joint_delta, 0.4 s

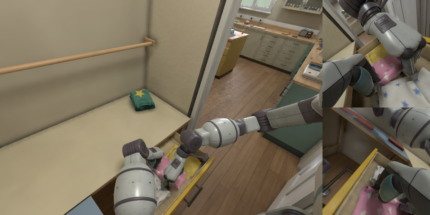R joints 29 38 -63 110 55 -54 -33, 384 15 734, 1 1 -100, 4 100 1, 0, tips 22 45 154, 31 64 155, 6 64 155. L joints 29 26 -44 95 63 -70 -56, 507 11 737, 0 0 -100, 4 100 0, 0, tips 23 -43 153, 30 -63 155, 7 -65 154. Torso joints 563. Base. Camera 226 414 1526, 46 -64 -61, -75 -65 12

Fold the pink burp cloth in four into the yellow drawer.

R500493498497495498503501t505541481i496471486m501486492 L499505502502504500497499t503462483i497526487m500512494 B500500500
